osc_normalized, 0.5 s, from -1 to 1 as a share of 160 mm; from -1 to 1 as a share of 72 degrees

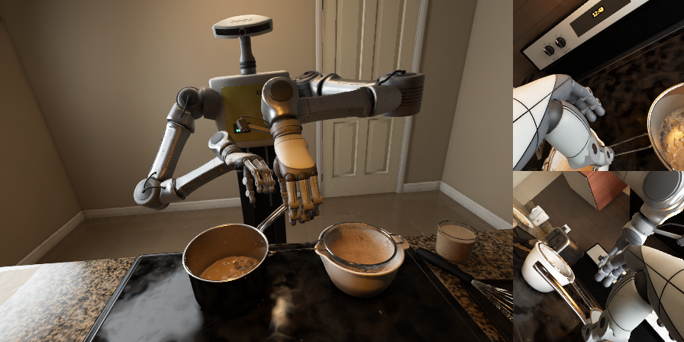R 523 15 159, 63 20 -75, 59 51 63, 70, tips 12 11 134, 25 97 135, 6 96 135, -11 97 131. L 676 81 199, 1 -3 -100, -97 -23 0, 50, tips 13 -18 134, 25 -84 136, 6 -84 135, -12 -85 131. Camera 1127 38 474, -92 -4 -38, 0 100 -10

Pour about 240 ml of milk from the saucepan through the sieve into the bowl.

done
